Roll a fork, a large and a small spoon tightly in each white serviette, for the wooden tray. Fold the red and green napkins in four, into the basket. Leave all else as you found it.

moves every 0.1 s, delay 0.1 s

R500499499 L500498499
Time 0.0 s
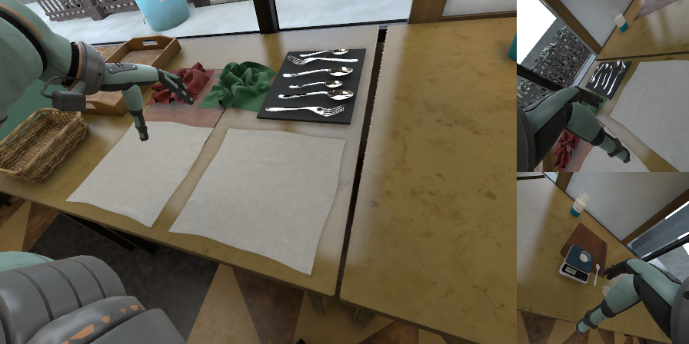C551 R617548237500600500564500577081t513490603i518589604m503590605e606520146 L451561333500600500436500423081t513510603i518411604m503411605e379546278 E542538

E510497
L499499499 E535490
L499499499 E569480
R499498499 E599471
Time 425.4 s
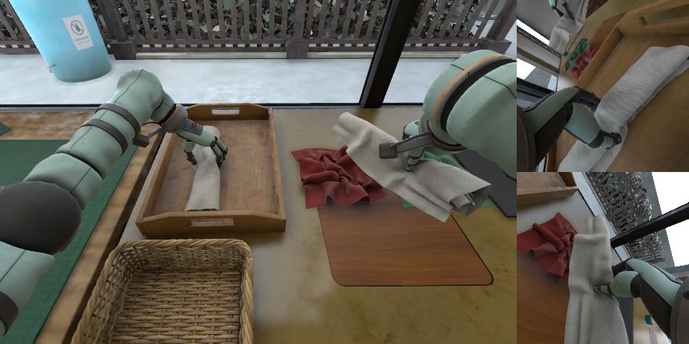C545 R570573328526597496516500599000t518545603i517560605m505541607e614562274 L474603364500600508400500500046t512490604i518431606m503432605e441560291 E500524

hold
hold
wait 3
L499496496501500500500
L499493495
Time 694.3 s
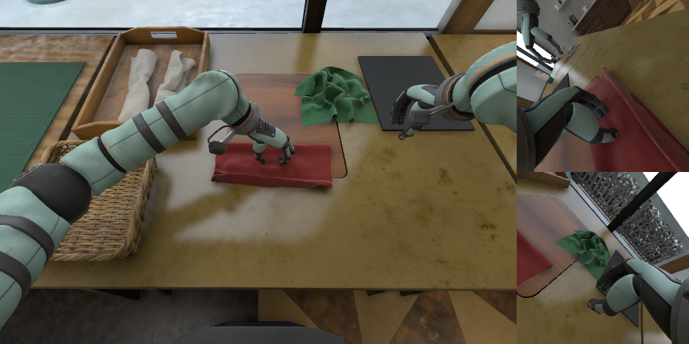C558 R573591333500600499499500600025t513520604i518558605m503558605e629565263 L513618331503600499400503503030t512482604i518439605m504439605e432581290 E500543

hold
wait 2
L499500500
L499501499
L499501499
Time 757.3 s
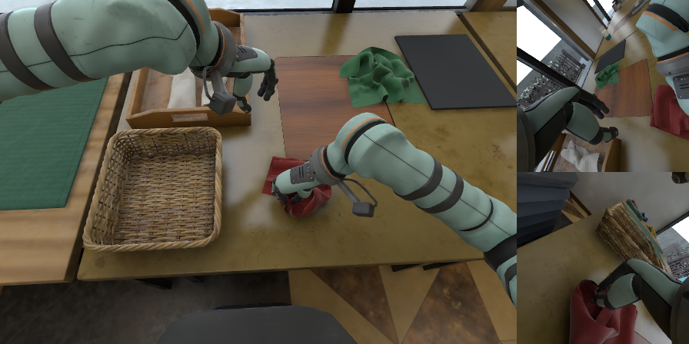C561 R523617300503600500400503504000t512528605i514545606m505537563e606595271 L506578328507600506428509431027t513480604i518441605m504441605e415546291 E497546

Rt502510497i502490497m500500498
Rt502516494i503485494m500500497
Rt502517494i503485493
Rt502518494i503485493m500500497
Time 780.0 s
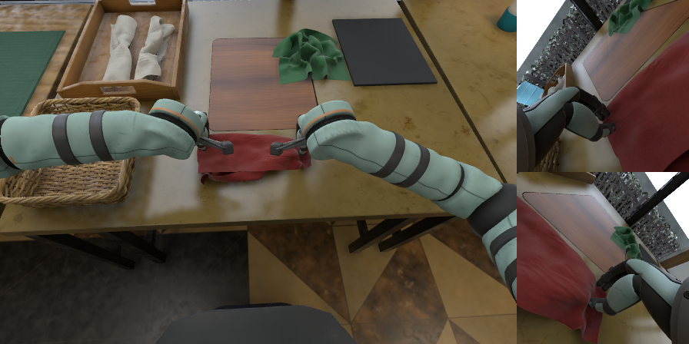C561 R531617333500600501504499600022t513522604i517557606m503557606e599588283 L476617334499600503506503400014t513472603i518447605m504446605e408563285 E497546

R500501499t500505500i500494500 L500501499t501492498i500506498m500504499
Rt500506500i500493500m500494500 Lt501491497i499507498m500504499
Rt500507500i500493500m500494500 Lt501492497i500506498m500504499
R500501500i500493499m500494499
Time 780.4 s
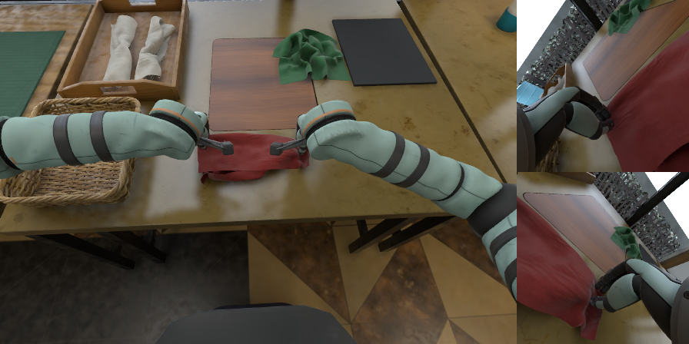C561 R531617333500600501504499600011t512526605i517549606m503550606e599588283 L476618334499600503506503400001t514465601i517454603m504450604e408563285 E497546

Rt500507499i500493499m500493499 Lm500502500
R500501499t500502499i500493499m500493499 L500500499
R500500499 L500501499t500497500i500502500
Ri500495499m500494500 Lm500502500
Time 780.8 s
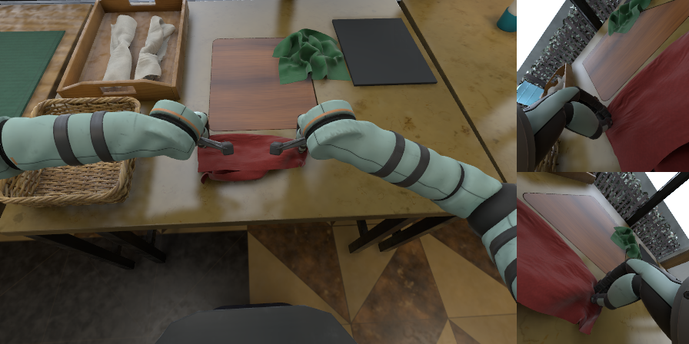C561 R531617333500600501504499600002t512528605i517542605m503544606e599588283 L476618334499600503506503400000t514464601i518454603m504451603e408563285 E497546

Rm500494500 Li500503499
R500501499t501504499i500499500m500498499 Lt500496499m500502500
Rt501510497i500496498m501498497 Li499503499m500502500
Rt501516495i499493497m501496497
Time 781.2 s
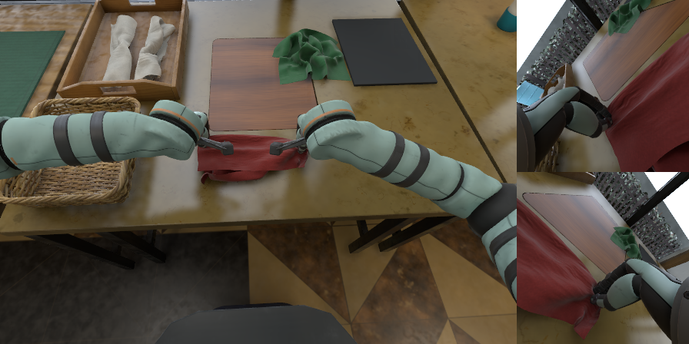C561 R531617333500600501504499600000t513528605i518539604m503542606e599588283 L476618334499600503506503400000t514463602i518455603m504452603e408563285 E497546

Rt502517494i499492496 Lm500502500
Rt502516495 Lt500496499i500504499
hold
Lt500495498
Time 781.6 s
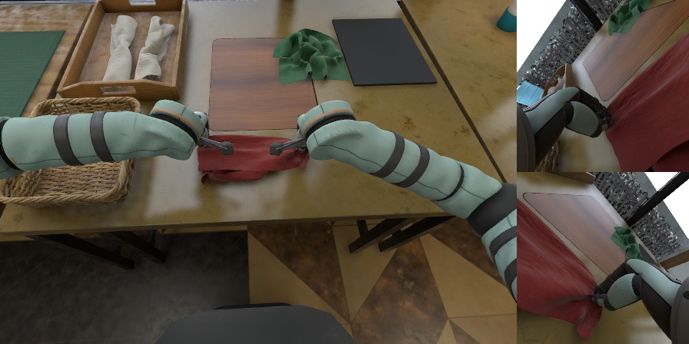C561 R531617333500600501504499600000t511530604i515537603m504541605e599588283 L476618334499600503506503400000t514463602i517455604m504453603e408563285 E497546

Li500504499m500502500
R500502499t503514495
L500501499
R501501500 Lt500495498i500505498
R501501500 L500501499
Rm500496498
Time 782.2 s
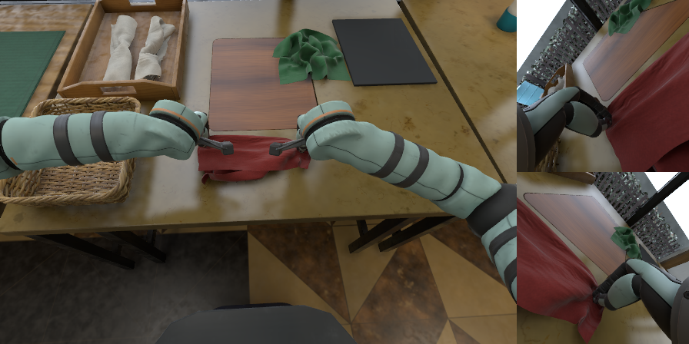C561 R531617334500600501504499600000t510531604i516534602m504541605e599588283 L476618334499600503506503400000t513463602i518456604m504455603e408563285 E497546

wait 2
R501498500 L500497499
R501494500499499500500 L500493499
R500491500 L500489500
R500489500500499500500 L500488500m500501500
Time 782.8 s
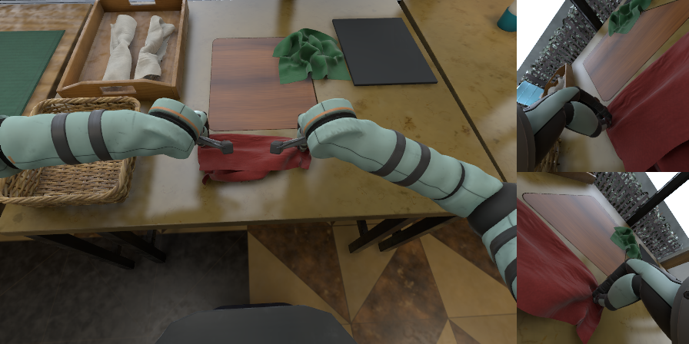C561 R531616333500600500503500600000t509531604i516534602m503541605e599587283 L476616334499600503506503400000t513462601i518456604m504455604e408562284 E497546

R500489500500498500500 L500489499
R500490500 L500489499500501499500t500506503i500497502m500499502
R500493500 Lt500503503i500500502m500502502
L500497499500500500500i500502501m500503501
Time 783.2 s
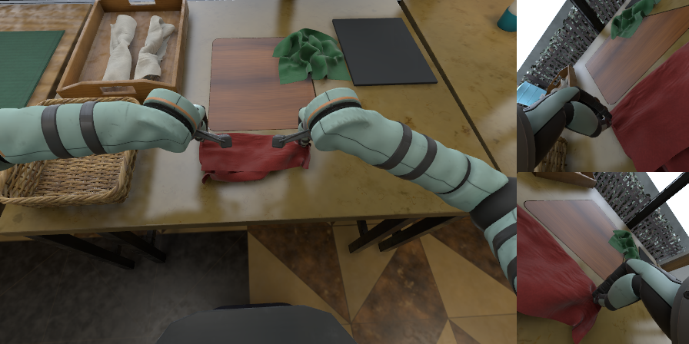C561 R531612334500600500501500600000t509531604i516534602m503541605e599586285 L476612334500600503506503400000t512465603i518454605m504455605e407560284 E497546

Lt500498501i500505500
R500499499 Lt501498499i500503499
R500498499 L500498499t501497499i499502499
Lt500503500i500496500m500495500
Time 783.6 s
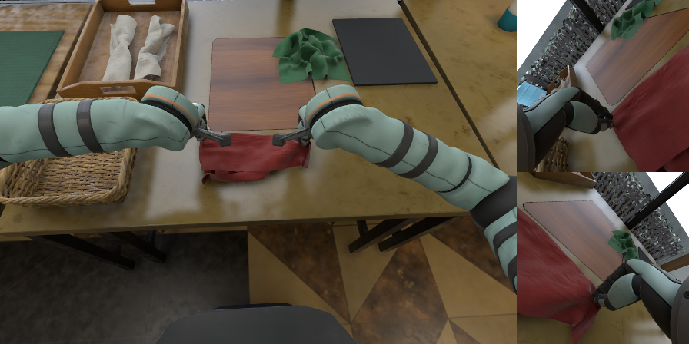C561 R531612334500600500501500600000t509531604i516534602m503541605e599585285 L476612334500600503506503400000t512466604i518457606m503458605e407560284 E497546

L500497498t500511500i501486500m500487500
L501497498t500515500i501482500m500487500
Li500485499m500486500
L500497499
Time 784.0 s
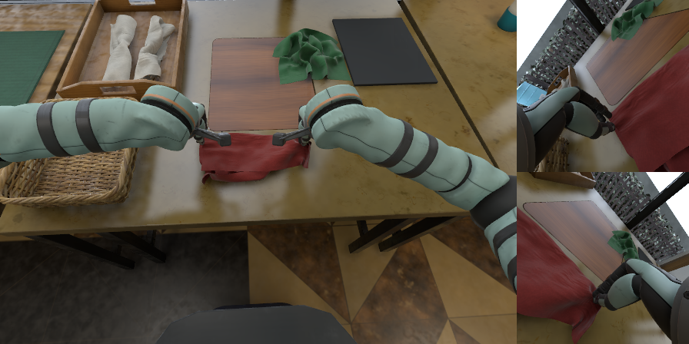C561 R531612334500600500501500600000t509531604i516534602m503541605e599585285 L476611334500600503506503400018t512477605i518445606m503446605e407560285 E497546

L500497498
L501497498
hold
hold
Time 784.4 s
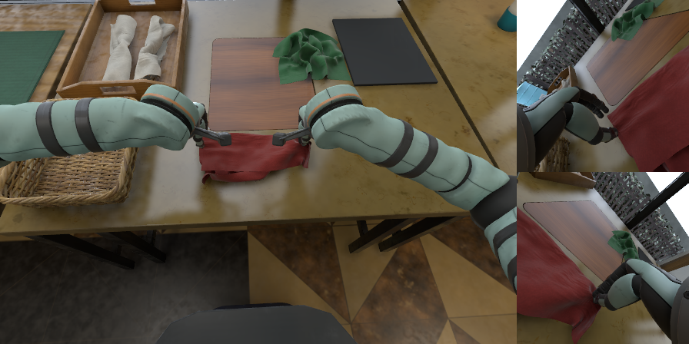C561 R531612334500600500501500600000t509531604i516534602m503541605e599585285 L477611334500600503506503400030t512481604i518440605m503439605e407559285 E497546

hold
L502502498
L504505497499499500500
L505506497
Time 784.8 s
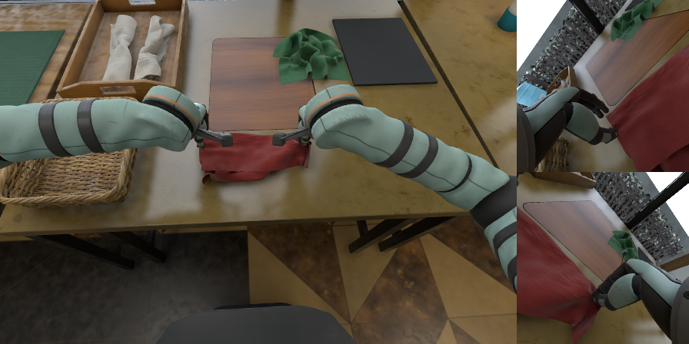C561 R531612334500600500501500600000t509531604i516534602m503541605e599585285 L478612333500600502507502400030t512482604i518440605m503439605e408560285 E497546

L504506497499500500500
L502505498
L501503499
L500503499
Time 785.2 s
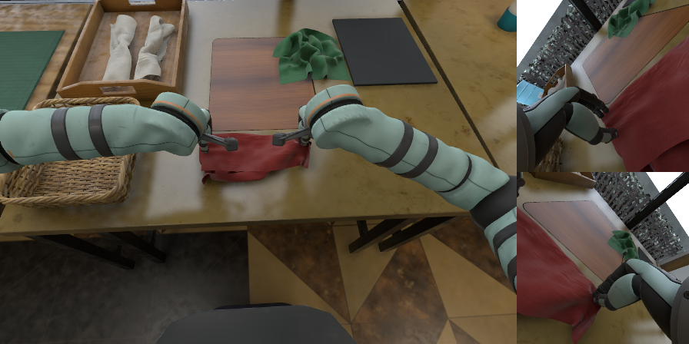C561 R531612334500600500501500600000t509531604i516534602m503541605e599585285 L479615333500600501507501400030t512482604i518440605m503439605e409562285 E497546

L500503499
L500503499
L500502499
L500501499
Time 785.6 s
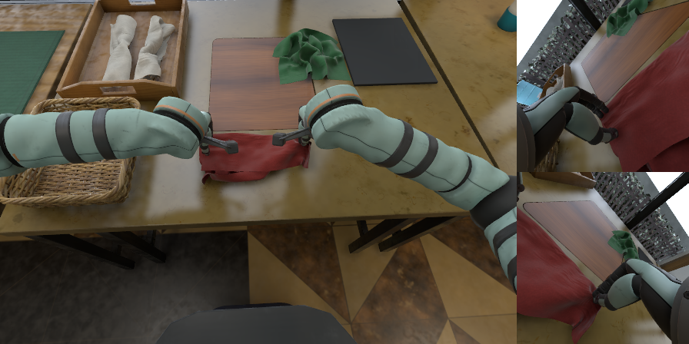C561 R531612334500600500501500600000t509531604i516534602m503541605e599585285 L479617333500600501507501400030t512482604i518440605m503439605e409563285 E497546

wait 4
L500500499
hold
L500500499
Lt501500500
hold
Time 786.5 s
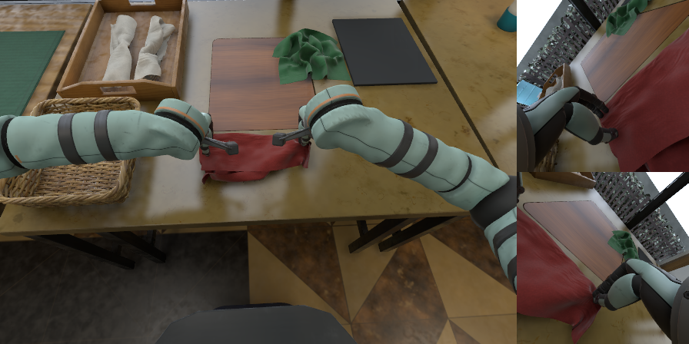C561 R531612334500600500501500600000t509531604i516534602m503541605e599585285 L479617333500600501507501400030t512482604i518440605m503439605e409563285 E497546

Lt501501500
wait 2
L500501499t501496500i500505500m500505500
hold
Li500506500m500505500
Lt500496500i500506500m500505500
Lt500496500i500506500m500505500
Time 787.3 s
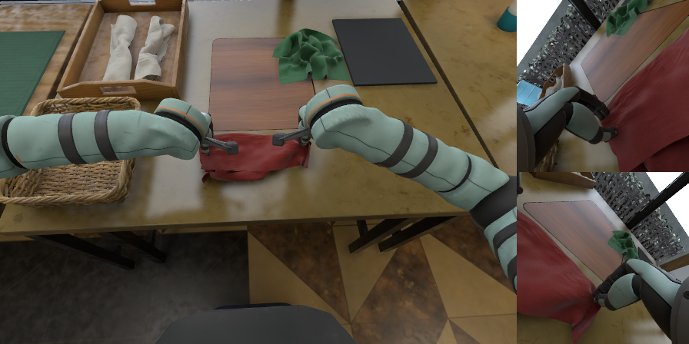C561 R531612334500600500501500600000t509531604i516534602m503541605e599586285 L479617333500600501507501400022t513479604i518445606m503444605e409564285 E497546

Lt500496500i500506500m500505500
Lt500496500i500506499m500505500
L500500499t500496500i500507499m500505500
Lt500495500i500506500m500505500
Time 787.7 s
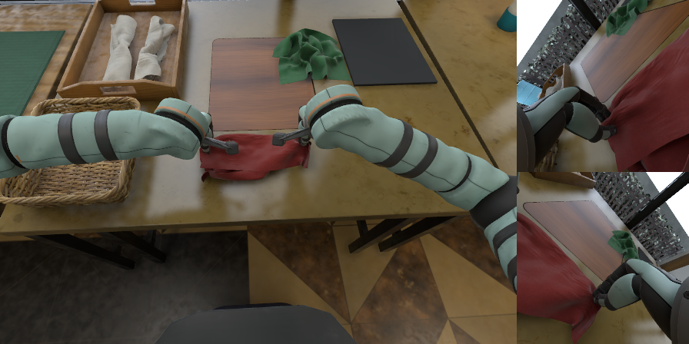C561 R531612334500600500501500600000t509531604i516534602m503541605e599586285 L479617333500600501507501400012t512476604i518452605m503451605e409563285 E497546

L499501499t500495500m500505500
Lt500495500i500505499m500505500
Lt500495500i500506498m500505500
L500501499t500495500m500505500
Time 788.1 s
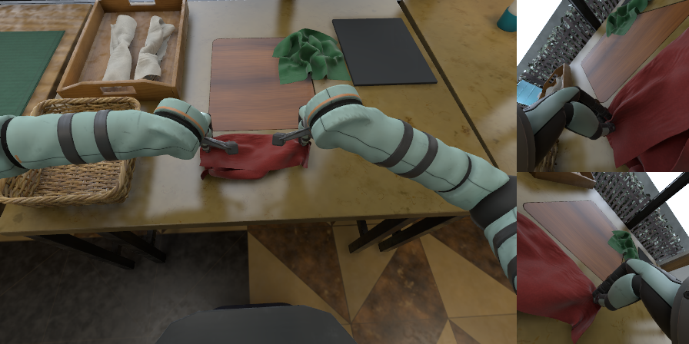C561 R531612334500600500501500600000t509531604i516534602m503541605e599585285 L479617333500600501507501400003t513472605i518457605m503456605e409563285 E497546

Lt500499500m500505500
L500501499
hold
hold
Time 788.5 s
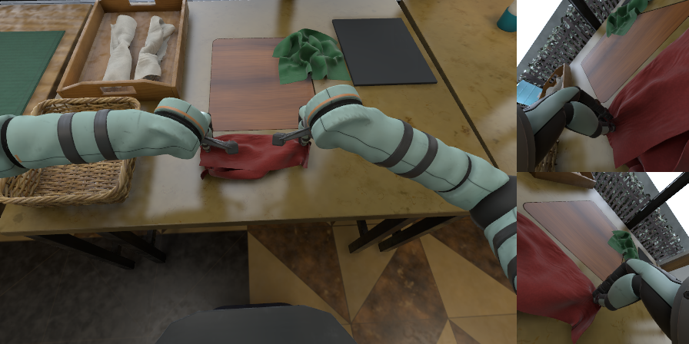C561 R531612334500600500501500600000t509531604i516534602m503541605e599585285 L479617333500600501507501400000t512472605i518458605m503460606e409563285 E497546

Lt500495499i499499500
L500500498t501490497i499502499m500503498
Lt501485496i499505498m501505498
L500501499t502483494i499508497m501506497
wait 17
L499497499
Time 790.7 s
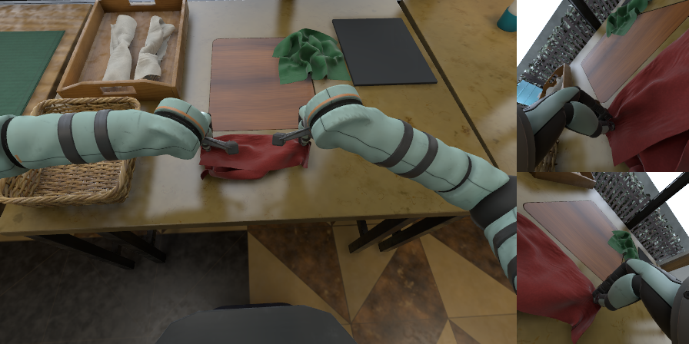C561 R531612334500600500501500600000t509531604i516534602m503541605e599585285 L479617333500600501507501400000t513470605i518458605m504461606e409563285 E497546

L499493499
L500491499
L500490499
L500489499500500499500
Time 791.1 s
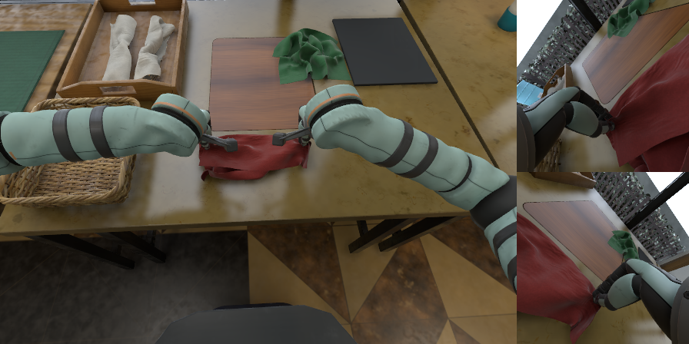C561 R531612334500600500501500600000t509531604i516534602m503541605e599585285 L478614333500600501507501400000t513470605i518458605m504460606e409562285 E497546

L500490500
L499494499
L499497499
hold
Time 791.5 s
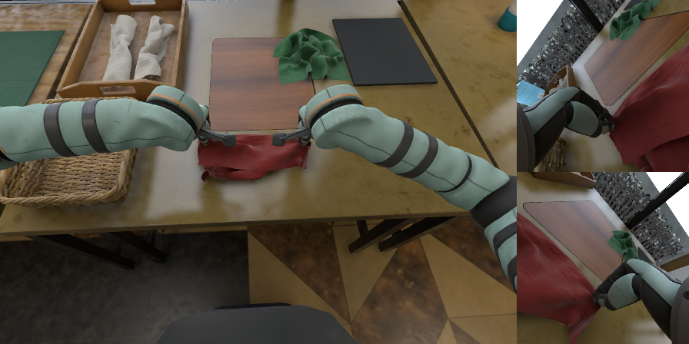C561 R531612334500600500501500600000t509531604i516534602m503541605e599585285 L478612333501600501507501400000t513470605i518458605m504460606e408560285 E497546

hold
hold
R500490499501499500500 L500491499
R500482500502498500500 L500482498501500501500
R500480501502497500500 L499479498502500501500
